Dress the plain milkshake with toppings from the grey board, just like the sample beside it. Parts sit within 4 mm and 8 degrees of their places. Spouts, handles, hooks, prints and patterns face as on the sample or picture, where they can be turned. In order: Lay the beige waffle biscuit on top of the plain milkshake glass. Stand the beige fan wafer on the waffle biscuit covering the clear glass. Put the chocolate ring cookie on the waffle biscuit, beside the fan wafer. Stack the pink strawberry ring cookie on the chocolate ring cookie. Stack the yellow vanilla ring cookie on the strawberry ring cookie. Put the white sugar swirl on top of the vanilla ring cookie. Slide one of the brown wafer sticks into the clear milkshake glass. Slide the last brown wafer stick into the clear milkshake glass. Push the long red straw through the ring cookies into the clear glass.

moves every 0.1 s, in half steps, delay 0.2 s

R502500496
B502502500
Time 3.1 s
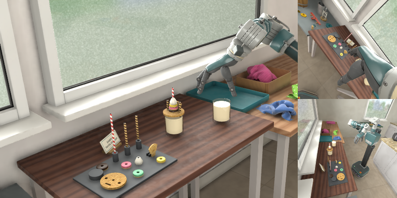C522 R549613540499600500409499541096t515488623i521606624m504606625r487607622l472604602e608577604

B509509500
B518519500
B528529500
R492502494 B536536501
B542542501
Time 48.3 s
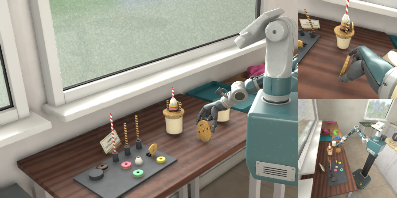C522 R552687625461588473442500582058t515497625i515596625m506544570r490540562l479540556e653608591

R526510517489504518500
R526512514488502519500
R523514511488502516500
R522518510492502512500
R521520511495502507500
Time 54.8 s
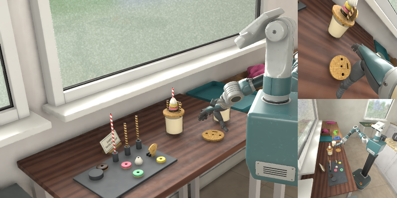C522 R561692631500600501441499581096t515464607i521630608m504626610r487624608l468620590e650609594

R500512497t500511509i500485511m500488510r500489509l502492508
R501516499t500511508i500490507m500487509r500488508
R501514499t500508505m500495504r500494504l500496503
R500514497i500496502m500495503r500495503
R500510497t500504502m500497502
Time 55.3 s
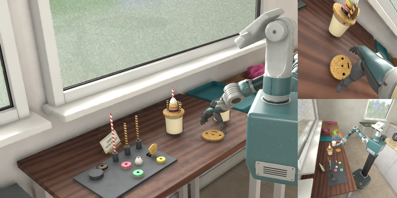C522 R561694631499600500441499581096t515476617i521615619m504616620r488615616l472613596e649610595

R500506497t500501501i500497502m500498501
Rt500496497i500498501m500498501
Rt500497498i500499500m500499500
Rt500503501
Rt502504502
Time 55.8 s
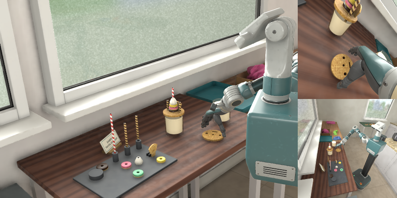C522 R561696631500600500441499581096t515480619i521611622m504612622r488612618l472609599e648610595

hold
Rt500501501
hold
hold
R500510497
R499526499503500500500t500503501m500499501r500499501l500498502
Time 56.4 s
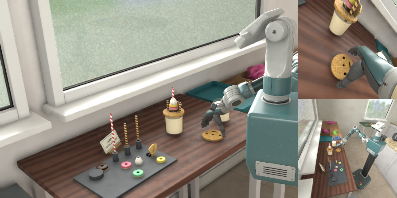C522 R561696631500600500441499581096t516482620i521610621m504611622r488612618l472609599e648610595

R497530497t500506503i500497502m500496503r500495503l500495504
R497524497
R500512497t500505502i500497502m500495502r500494502l500495503
Rt499505502i500496503m500494501r500494501l500496502
Ri500496502m500494500
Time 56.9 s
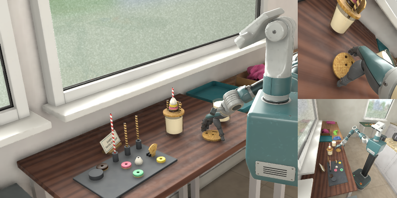C522 R561701631499600501441499581096t516486622i521609622m504608625r488609621l472605602e647612597

Ri500495502r500495500l501500500
Ri500499500m499500500l500501500
Rt501505501m500501500l500498501
hold
hold
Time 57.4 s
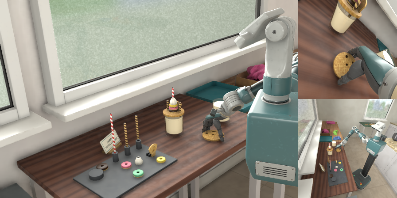C522 R561702631499600502441498581096t515489623i521605625m504603625r488601622l472602603e646612597

Rt500503501
hold
R499498499
R499494499
R500488497
R500484497
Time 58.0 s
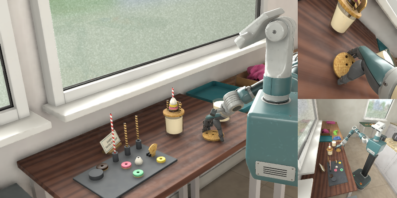C522 R561702631499600502441498581096t515490624i521604625m504604625r488600622l472600605e646612597

R500484497
R500488497
R501492499t500504501
hold
R499498499
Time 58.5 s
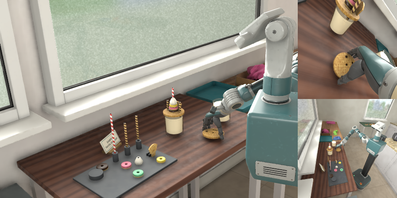C522 R561699631499600502441498581096t515490624i520603625m504604625r488600622l472600605e648611596

hold
hold
hold
R501482501
R507460507
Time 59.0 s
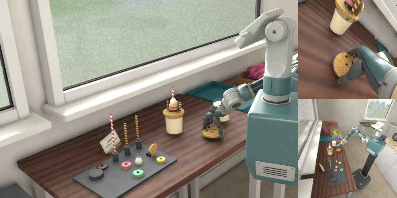C522 R561698631499600502441498581096t515492624i520603625m504604625r488600622l472600605e647611596

R512430519500502500500
R517408531501504499500e527478473
R524392548501510499500e529482472
R532390563502514496500
R542408586502514496500
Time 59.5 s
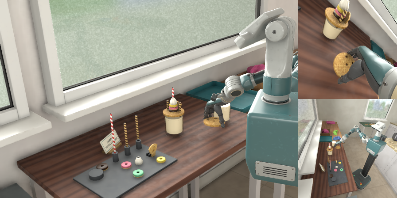C522 R563683636500600502443498582096t515492624i520603625m504604625r488600622l472600605e651607592

R548434602502514496500t499504501i501501500m500498500r500498500l500499501
R546468606
R536492597501504499500m500498500
R524506575i500499500
R515508553t501502500
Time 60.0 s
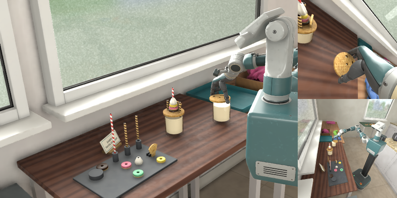C522 R574666660503600502452499588095t514494625i521604625m504603625r488599621l472599605e653605590

R510506532m500498500r500499500l501499500
R505504517i499498501r500498500
R503502506t500503500i499497501m500497500l500499501
Rr500498500
Rt500503501i500497501
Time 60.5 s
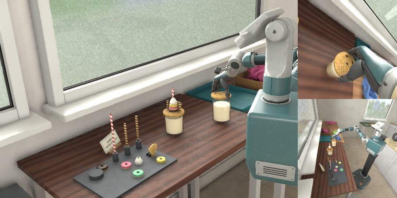C522 R577668671503600503452499588094t515494624i521604625m504602625r488597621l473597606e650607594

hold
hold
hold
hold
R502510496501500499500
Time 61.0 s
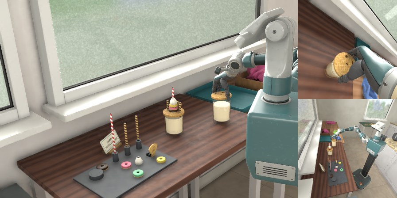C522 R578668671503600503452499588092t515494625i521602625m504601625r488596621l472597606e650607594

R502522496503502497500
R500526494503502497500
R499522496
R500516497500500497500e498512504
R500512497e498512504
R500506497500500500500e497504503
